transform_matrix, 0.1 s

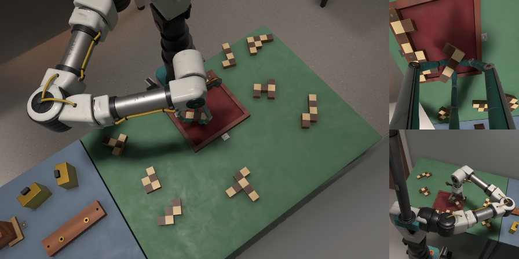R 415 -177 59, -1 0 -100, 75 -66 0, 28, tips 0 -23 199, 16 10 199, -17 10 199. Base. Camera 796 -373 961, -35 17 -92, 57 82 -7
matrix: 0.656 0.755 -0.009 0.415 0.755 -0.656 -0.004 -0.177 -0.009 -0.004 -1.000 0.059; gripper: 0.028; thumb: 0.000 -0.023 0.199; index: 0.016 0.010 0.199; middle: -0.017 0.010 0.199
base: 0.000 0.000 0.000

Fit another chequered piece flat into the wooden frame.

matrix: 0.276 0.961 0.000 0.455 0.961 -0.276 -0.003 -0.108 -0.003 0.001 -1.000 0.059; gripper: 0.013; thumb: 0.000 -0.013 0.197; index: 0.014 0.004 0.197; middle: -0.014 0.003 0.198
